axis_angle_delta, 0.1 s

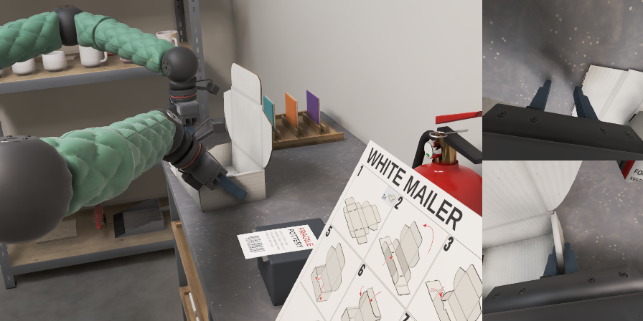R 785 -140 829, 68 10 -72, 14 -99 -1, 9. L 726 224 813, 0 -1 -100, 14 -99 1, 44. Base. Camera 602 -1272 1331, 16 92 -36, 98 -19 -7

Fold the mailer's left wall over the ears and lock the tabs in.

right position: 0.1 0.0 -0.4; rotation: 0.27 -0.94 -0.19 1.0; gripper: 0.0
left position: 0.1 -0.6 -0.1
